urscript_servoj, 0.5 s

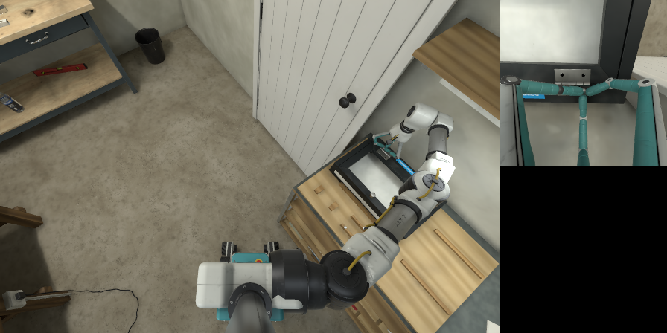R joints 74 56 -87 29 -85 77 145, 583 -633 905, 1 0 -100, 99 13 1, 6, tips 0 -8 164, 7 7 165, -10 5 165. Torso joints 448. Base. Camera 33 -5 1949, 40 1 -92, 1 -100 0
servoj([1.2978, 0.9727, -1.5116, 0.5061, -1.4898, 1.3402, 2.5304])
rq_move(246)
set_thumb([0.000, -0.008, 0.164])
set_index([0.007, 0.007, 0.165])
set_middle([-0.010, 0.005, 0.165])
set_torso([0.448])
set_base([0.000, 0.000, 0.0000])

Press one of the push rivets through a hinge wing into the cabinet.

servoj([1.2997, 0.9659, -1.5124, 0.4924, -1.4922, 1.3485, 2.5245])
rq_move(234)
set_thumb([0.000, 0.010, 0.154])
set_index([-0.014, -0.008, 0.151])
set_middle([0.014, -0.009, 0.151])
set_base([0.000, 0.000, 0.0003])
